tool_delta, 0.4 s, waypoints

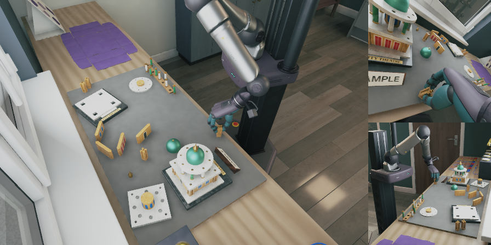R 136 742 670, 0 100 0, -100 0 3, 15, tips 15 31 125, 24 61 126, 6 61 126, -10 40 66, -21 39 60. Base. Camera 798, 0 73 69, 100 1 0

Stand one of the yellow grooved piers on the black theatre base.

R500500501500500500485t501513496i499495498m500497498r500500498l500500497
